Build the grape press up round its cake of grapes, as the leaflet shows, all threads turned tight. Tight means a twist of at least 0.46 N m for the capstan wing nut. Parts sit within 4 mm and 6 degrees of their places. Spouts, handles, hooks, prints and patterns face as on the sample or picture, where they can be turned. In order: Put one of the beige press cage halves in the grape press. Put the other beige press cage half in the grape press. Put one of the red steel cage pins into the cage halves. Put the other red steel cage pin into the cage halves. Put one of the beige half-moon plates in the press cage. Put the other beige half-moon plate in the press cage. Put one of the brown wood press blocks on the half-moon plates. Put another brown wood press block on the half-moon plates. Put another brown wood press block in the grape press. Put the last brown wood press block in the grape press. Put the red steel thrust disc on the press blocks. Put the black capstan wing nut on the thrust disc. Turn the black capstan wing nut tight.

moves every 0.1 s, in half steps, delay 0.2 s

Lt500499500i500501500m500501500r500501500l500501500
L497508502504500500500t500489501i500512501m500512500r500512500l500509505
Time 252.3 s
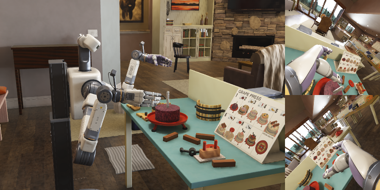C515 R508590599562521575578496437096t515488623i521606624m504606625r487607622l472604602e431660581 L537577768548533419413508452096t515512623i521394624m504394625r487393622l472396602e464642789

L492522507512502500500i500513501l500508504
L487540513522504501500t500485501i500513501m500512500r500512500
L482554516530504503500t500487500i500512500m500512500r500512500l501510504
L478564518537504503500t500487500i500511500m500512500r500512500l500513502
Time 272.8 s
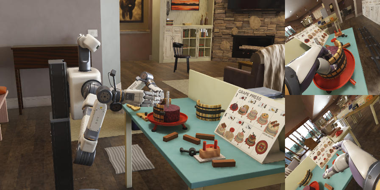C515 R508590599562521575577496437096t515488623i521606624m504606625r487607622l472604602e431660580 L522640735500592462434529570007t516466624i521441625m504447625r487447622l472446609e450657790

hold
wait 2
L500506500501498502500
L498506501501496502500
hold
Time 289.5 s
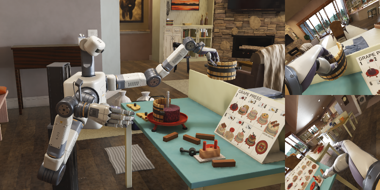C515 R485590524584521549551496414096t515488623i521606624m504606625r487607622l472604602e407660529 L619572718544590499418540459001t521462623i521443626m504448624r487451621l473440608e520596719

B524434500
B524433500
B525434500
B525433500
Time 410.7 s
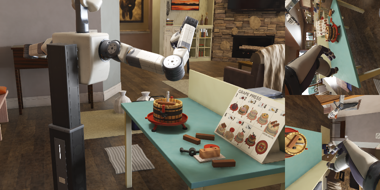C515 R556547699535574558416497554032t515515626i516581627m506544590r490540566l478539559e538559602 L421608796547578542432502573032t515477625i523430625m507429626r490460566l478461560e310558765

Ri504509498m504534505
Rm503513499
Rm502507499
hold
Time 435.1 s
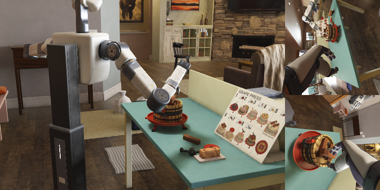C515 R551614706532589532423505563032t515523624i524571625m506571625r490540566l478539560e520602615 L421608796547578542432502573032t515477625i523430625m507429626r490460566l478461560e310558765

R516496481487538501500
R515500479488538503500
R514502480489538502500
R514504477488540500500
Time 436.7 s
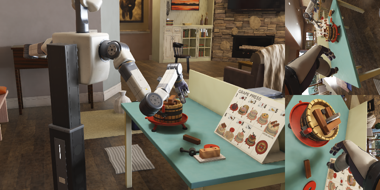C515 R563625685533590473520521596032t515523624i524571625m506571625r490540566l478539560e508608609 L421608796547578542432502573032t515477625i523430625m507429626r490460566l478461560e310558765

R509554469504538488500
R510556470506538487500
R507560470506536487500
R507560470507536484500
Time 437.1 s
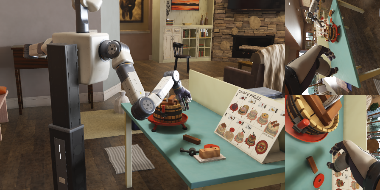C515 R565635679531589466546517587032t515523624i524571625m506571625r490540566l478539560e497613609 L421608796547578542432502573032t515477625i523430625m507429626r490460566l478461560e310558765

R505562469507536481500
R506568471509530483500
R506574475508522486500
R507574481505514490500
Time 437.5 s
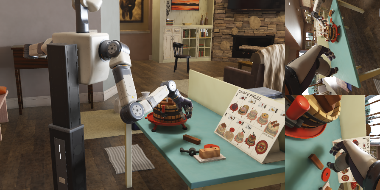C515 R566647673532587463568506573032t515523624i524571625m506571625r490540566l478539560e482619611 L421608796547578542432502573032t515477625i523430625m507429626r490460566l478461560e310558765

R507560489
R504536495
R501516497500500500500
hold
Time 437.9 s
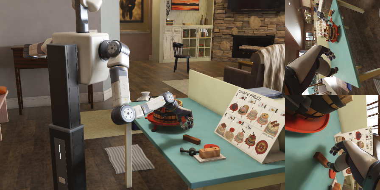C515 R568660669534587463574500567032t515523624i524571625m506571625r490540566l478539560e476621613 L421608796547578542432502573032t515477625i523430625m507429626r490460566l478461560e310558765

R500500500
hold
hold
R502514499t500495500i500504500m500504500
R502528496
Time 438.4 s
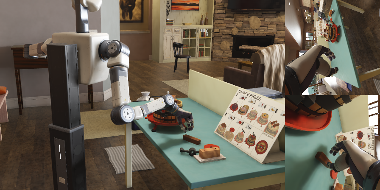C515 R568662669534587463574500567032t515523624i524571625m506571625r490540566l478539560e475621613 L421608796547578542432502573032t515477625i523430625m507429626r490460566l478461560e310558765

R503540493500502500500t500496500
R503542493
R504538495
R502530496
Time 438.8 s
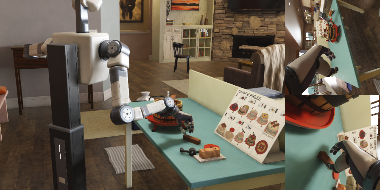C515 R568667668533587463574500567040t515519624i524574626m506574625r490540566l478539560e474621614 L421608796547578542432502573032t515477625i523430625m507429626r490460566l478461560e310558765

hold
R500506500
hold
hold
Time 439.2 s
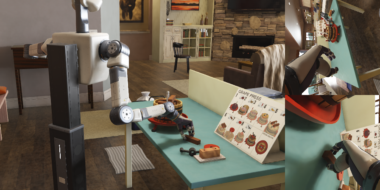C515 R569672668533587463574500567040t515519624i524575626m506575625r490540566l478539560e474622615 L421608796547578542432502573032t515477625i523430625m507429626r490460566l478461560e310558765

hold
Rt500506500i500495500m500496500
hold
Ri500495500m500496500
Rt500504500i500494500m500496500
Rt500504500i500495500m500496500
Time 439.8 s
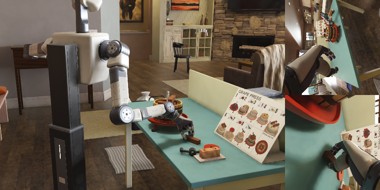C515 R569672668533587463574500567031t515524624i524570626m506571625r490540566l478539560e474622615 L421608796547578542432502573032t515477625i523430625m507429626r490460566l478461560e310558765

Ri500494500m500496500
Rt500499500i500499500m500496500
Rm500496500
Rt500501500i500498499m500501500
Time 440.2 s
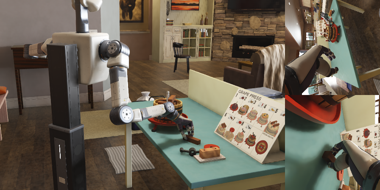C515 R569672668533587463574500567026t515525625i524566626m506566625r490540566l478539560e474622615 L421608796547578542432502573032t515477625i523430625m507429626r490460566l478461560e310558765

Rt501511498i499493499m500498499r500500499l501500499
Rt502520495i499490497m500494497r500500497l501500497
Rt502525492i498487496m499490496
R500494500t502523493r500500497
R500482500i498487496m499490496r500500497l501500498
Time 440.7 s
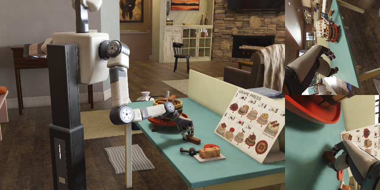C515 R569672668533587463574500567023t515527624i524564626m507566625r490540564l479539558e474622615 L421608796547578542432502573032t515477625i523430625m507429626r490460566l478461560e310558765

R502462499l501500498
R502444499t503523493r500500497l500500498
R500428500r500500497l500500498
R500420500
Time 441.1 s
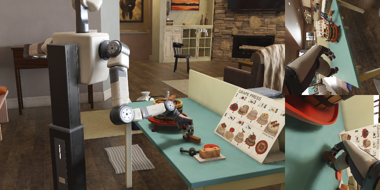C515 R569667667533587463575500567022t514527624i524564626m506565625r490540561l479539555e475621613 L421608796547578542432502573032t515477625i523430625m507429626r490460566l478461560e310558765

R500418500r500501497l500501498
R500420500
R500432500
R502448499r499501499l500501499
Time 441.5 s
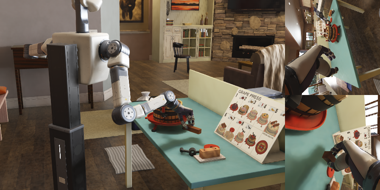C515 R569652667533587463574500567022t514527624i524564626m506565625r490540558l479540553e479619610 L421608796547578542432502573032t515477625i523430625m507429626r490460566l478461560e310558765

R500470500
hold
Rr500501499l500501499
hold
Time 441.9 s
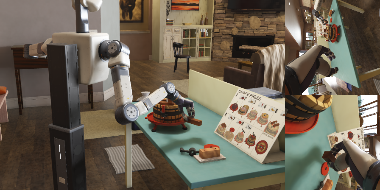C515 R569643667533587463574500567022t514527624i524564626m506565625r490541557l478541552e481619610 L421608796547578542432502573032t515477625i523430625m507429626r490460566l478461560e310558765

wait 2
R500494512500492500500
R497488525500482500500
R496478540500470500500
R494474548500462500500
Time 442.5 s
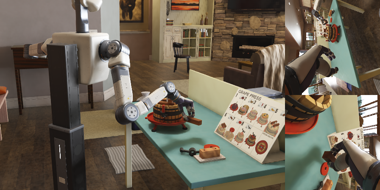C515 R569642669534587464572500569022t514527624i524564626m506565625r490542556l478542551e483618609 L421608796547578542432502573032t515477625i523430625m507429626r490460566l478461560e310558765

R494466552500458500500
R492464552500458500500
R492458552500458500500
R491454550500460500500
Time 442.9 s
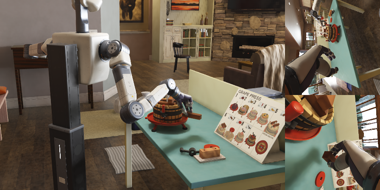C515 R568636679543587474552500585022t514527624i524564626m506565625r490542556l478542551e492613605 L421608796547578542432502573032t515477625i523430625m507429626r490460566l478461560e310558765

R490448548502460499500
R487446548503460501500
R486442546501458502500
R485438544500458500500
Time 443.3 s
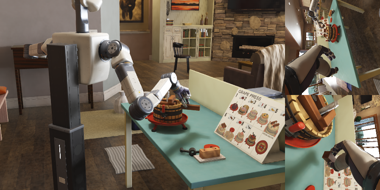C515 R566627689549586487526500597022t514527624i524564626m506565625r490542556l478542551e503606603 L421608796547578542432502573032t515477625i523430625m507429626r490460566l478461560e310558765

R481438542500458500500
R477436540502458499500
R476436538503460501500
R474438534501460502500
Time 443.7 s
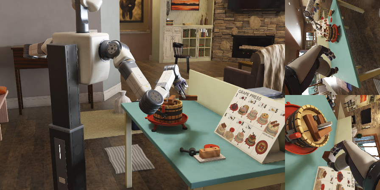C515 R563614699550586502497500600022t514527624i524564626m506565625r490542556l478542551e515597602 L421608796547578542432502573032t515477625i523430625m507429626r490460566l478461560e310558765

R471442534500460500500
R470444532500458500500
R466452530501458502500t504523493i498486496m500491497r500501500e536470518
R465460528501460502500
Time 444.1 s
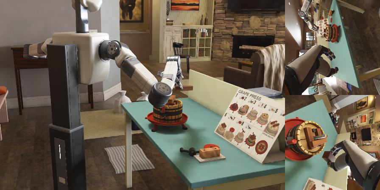C515 R557602707548586516469500595022t514527624i524564626m506565625r490542556l478542551e525588604 L421608796547578542432502573032t515477625i523430625m507429626r490460566l478461560e310558765

R460470527502460499500
R459478525502458499500
R456494524501458502500
R456510524501460502500
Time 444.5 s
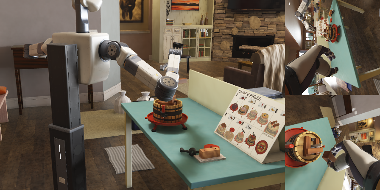C515 R549595713542586529443499582022t515527624i524564626m506565625r490543556l478542551e531583608 L421608796547578542432502573032t515477625i523430625m507429626r490460566l478461560e310558765

R454528521500460500500
R453542519500458500500
R451558520501458502500
R453572519501460502500
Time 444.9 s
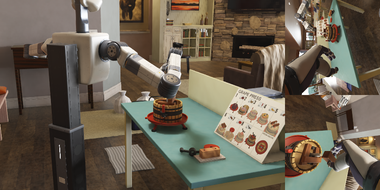C515 R540598718531586540422499563022t515527624i524564626m506565625r490543556l478542551e534583611 L421608796547578542432502573032t515477625i523430625m507429626r490460566l478461560e310558765

R460584515500464500500
R475586508500472500500
R490572503500482500500
R503550498
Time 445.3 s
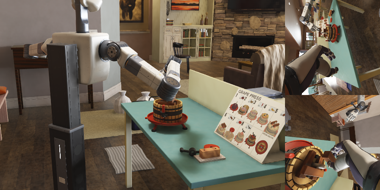C515 R531612721519586547408499540022t515527624i524564626m506565625r490543556l478542551e532589615 L421608796547578542432502573032t515477625i523430625m507429626r490460566l478461560e310558765

R507526496
R503510498
hold
hold
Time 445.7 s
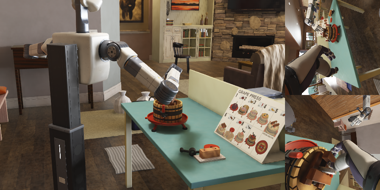C515 R531622721517586548406499535022t515527624i524564626m506565625r490543556l478542551e530591615 L421608796547578542432502573032t515477625i523430625m507429626r490460566l478461560e310558765

hold
R508512498
R513522494
R511528496
R505524497
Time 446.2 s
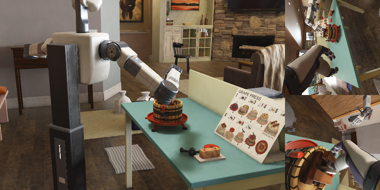C515 R532623721517586548406499535022t515527624i524564626m506565625r490543556l478542551e529592615 L421608796547578542432502573032t515477625i523430625m507429626r490460566l478461560e310558765

R502516499
R500506500501498497500
hold
R500502500500500500500
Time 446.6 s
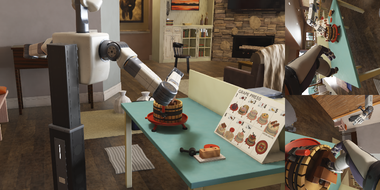C515 R533627721517586548406499535022t515527624i524564626m506565625r490543556l478542551e528593615 L421608796547578542432502573032t515477625i523430625m507429626r490460566l478461560e310558765

hold
hold
Rt502512497i499493498m500496499
Rt501500500i500499500m500499500
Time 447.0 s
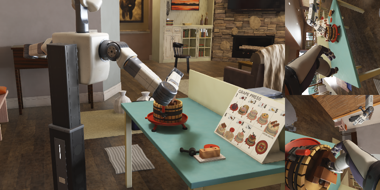C515 R533627721517586548406499535025t515525625i524565626m506566625r490543556l478542551e528593614 L421608796547578542432502573032t515477625i523430625m507429626r490460566l478461560e310558765

Rt500498500i500502500m500502500
Rt500496500i500504500m500504500
Rt500497500i500505500m500505500
Rm500503500
Rt500499500i500503500r500499504l500500502
Rt500501500l501498505
R499488498r500497504l500498503
